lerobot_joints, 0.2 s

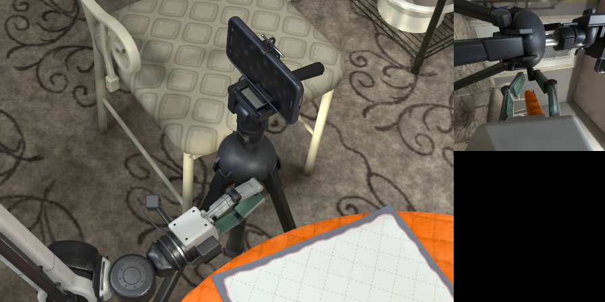R joints -9 54 159 105 38 -18, 806 267 781, 69 71 16, -19 -5 98, 23. Torso joints 89. Base. Camera 802 -435 1845, -4 59 -81, 99 15 6
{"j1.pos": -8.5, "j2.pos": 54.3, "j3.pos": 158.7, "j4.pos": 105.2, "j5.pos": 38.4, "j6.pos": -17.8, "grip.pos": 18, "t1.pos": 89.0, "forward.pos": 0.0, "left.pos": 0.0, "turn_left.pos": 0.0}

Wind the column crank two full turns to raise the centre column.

{"j1.pos": -8.4, "j2.pos": 53.0, "j3.pos": 159.9, "j4.pos": 100.6, "j5.pos": 37.9, "j6.pos": -12.9, "grip.pos": 17, "t1.pos": 88.7, "forward.pos": 0.2, "left.pos": -0.1, "turn_left.pos": 0.0}
